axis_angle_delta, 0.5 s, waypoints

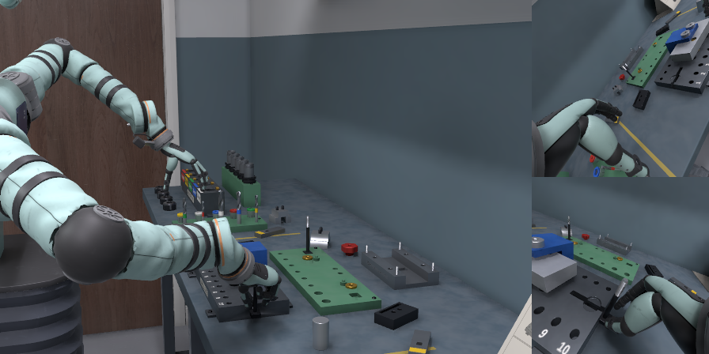R 482 -173 41, 0 47 -88, 100 0 0, 10, tips 13 23 105, 12 54 108, 6 37 57. L 426 322 155, 0 0 -100, -97 25 -1, 79, tips 13 6 104, 20 -85 105, 6 -86 105. Base. Camera 203 -1241 500, 26 94 -20, 96 -27 -1

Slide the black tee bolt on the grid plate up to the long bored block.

right position: 0.0 -0.3 -0.1; rotation: 0.88 -0.19 0.43 0.2; gripper: 0.7; thumb: 0.0 0.3 -0.1; index: 0.1 -0.2 -0.2; middle: 0.0 0.0 0.5
left position: 0.0 0.0 0.0; gripper: 8.0; thumb: 0.0 0.0 0.0; index: 0.0 -0.1 0.0; middle: 0.0 0.1 0.0
base: 0.0 0.0 0.0
